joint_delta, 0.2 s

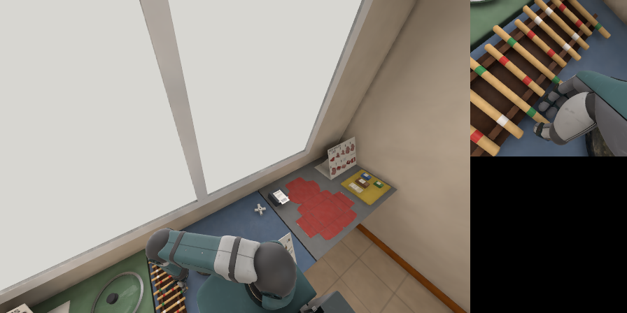R joints -48 96 85 -7 47, 288 308 30, -54 5 -84, 84 7 -54, 19, tips 15 30 124, 24 64 125, 6 64 126. Torso joints 967. Base. Camera 14 134 1166, 65 -35 -67, -48 -88 0

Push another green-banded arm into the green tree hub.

R498510491499497501t500500500i500500500m500500500 B500500500
